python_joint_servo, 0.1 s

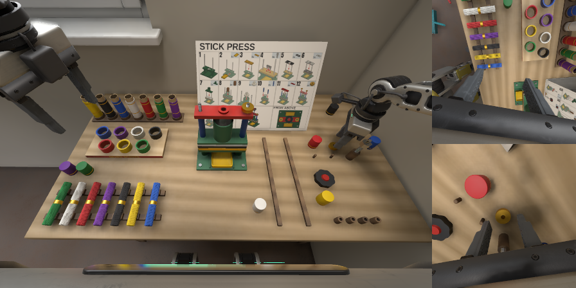R joints 77 59 -104 72 -89 64 -46, 470 -425 49, 0 0 -100, 87 -50 0, 45. L joints 102 67 -85 124 -76 101 -51, 343 259 309, -1 0 -100, 94 -33 -1, 70. Torso joints 433. Base. Head 0 55. Camera 112 0 535, 57 0 -82, 0 -100 0
right.servo_j([1.339, 1.035, -1.810, 1.264, -1.551, 1.113, -0.807])
right.gripper.move(0.045)
left.servo_j([1.788, 1.170, -1.477, 2.164, -1.330, 1.769, -0.885])
left.gripper.move(0.070)
torso.move(0.433)
base.move(0.000, 0.000, 0.000)
head.move(0.001, 0.961)

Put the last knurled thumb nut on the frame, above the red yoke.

right.servo_j([1.293, 1.007, -1.812, 1.224, -1.549, 1.069, -0.817])
